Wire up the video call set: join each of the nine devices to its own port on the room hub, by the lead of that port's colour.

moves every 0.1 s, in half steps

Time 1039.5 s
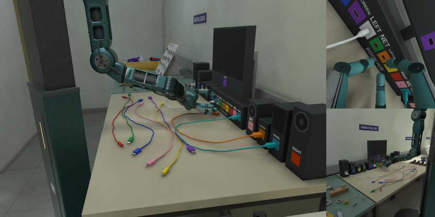C517 R554576499594533513528453417029t500476652i518511651m479512652e445522475

Ri502501501
hold
R498500501
R495498503499502503500
R489496505499506507500
R481492507500512509500
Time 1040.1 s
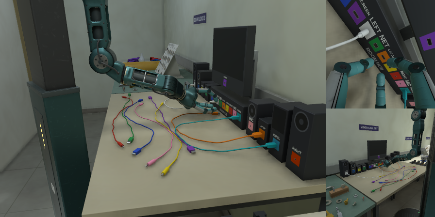C517 R553576499593535511527453416031t500476652i520512652m479512652e444522475

R473490509501516511500
R466486513501520515500
R462484513501524520500
R461490515502526521500
R467500514503526519500
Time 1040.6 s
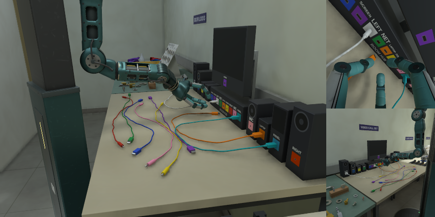C517 R544572502588548494518457412031t500476652i520512652m479512652e435522473

R480512514502524517500
R496520515501520515500
R506522512502516513500
R507518510501510511500
R505510506501506506500
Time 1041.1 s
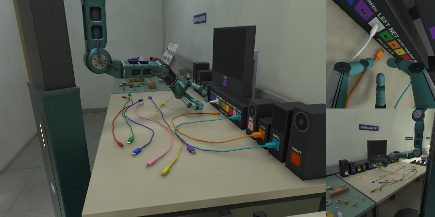C517 R543576505579558481508459409031t500476652i520512652m479512652e440522473

hold
hold
hold
hold
R515506495500498500500
